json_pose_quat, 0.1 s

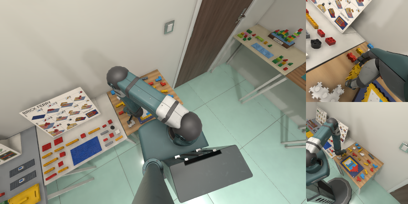R 359 283 50, -6 13 -99, 87 50 1, 60, tips 17 7 124, 22 83 126, 4 82 125. Base. Camera -2 158 994, 40 -11 -91, -27 -96 0
{"arm": {"position": [0.359, 0.283, 0.050], "rotation": [0.059, -0.501, -0.863, -0.039], "gripper": 0.060, "thumb": [0.017, 0.007, 0.124], "index": [0.022, 0.083, 0.126], "middle": [0.004, 0.082, 0.125]}, "base": [0.000, 0.000, 0.000]}

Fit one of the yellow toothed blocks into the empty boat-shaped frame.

{"arm": {"position": [0.387, 0.234, 0.056], "rotation": [0.057, -0.556, -0.828, -0.042], "gripper": 0.045, "thumb": [0.017, 0.022, 0.124], "index": [0.021, 0.080, 0.125], "middle": [0.005, 0.072, 0.123]}}
